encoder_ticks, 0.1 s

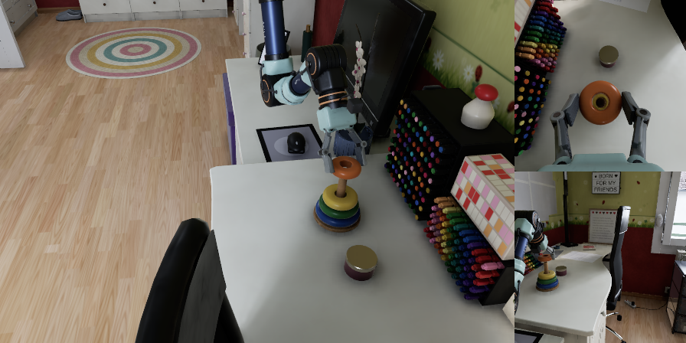R joints -13 12 122 -1 -96 0, 484 107 162, 60 12 -79, 21 -98 0, 69. Torso joints 211. Camera 1149 -179 705, -77 10 -63, 13 99 0
1903,2181,3434,2040,960,2053,69,211

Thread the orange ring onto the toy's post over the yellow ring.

1903,2162,3417,2040,998,2053,50,211
